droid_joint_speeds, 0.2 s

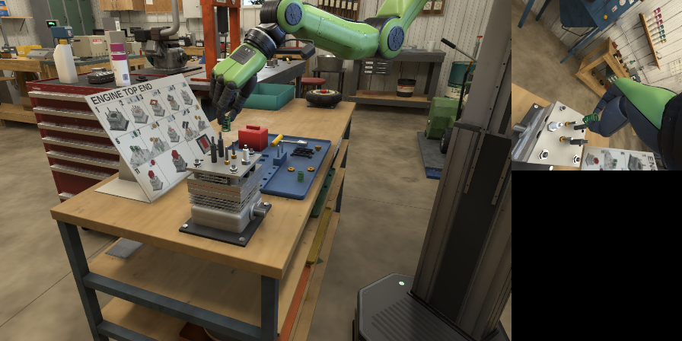R joints 36 -1 70 -62 -33, 698 -158 1073, 20 -30 -93, 90 44 4, 7, tips 16 31 124, 16 60 125, 7 45 63, -10 43 55. Torso joints 924. Base. Camera 949 414 1240, -44 -80 -42, -87 49 -1

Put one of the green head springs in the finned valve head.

[0.05, 0.02, -0.14, 0.04, 0.26, 1.00, 0.000, 0.000, 0.000, 0.000, 0.000, 0.000, 0.000, 0.000, 0.000, 0.000, 0.000, 0.000, 0.000, 0.000, 0.000, 0.00]
